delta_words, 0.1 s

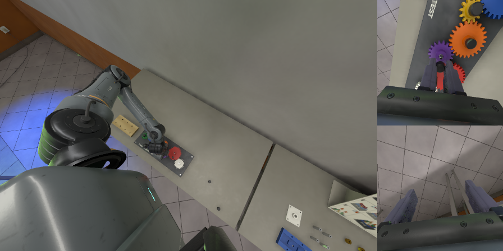R 145 834 -495, 0 100 0, -59 0 81, 94. L -162 842 130, 0 100 0, 39 0 92, 18. Base. Head 54 69. Camera 929, 0 93 36, 100 0 0

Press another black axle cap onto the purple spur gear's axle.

R right 0 L left 3 down 1 away 1 close 18 B500500500 E499500
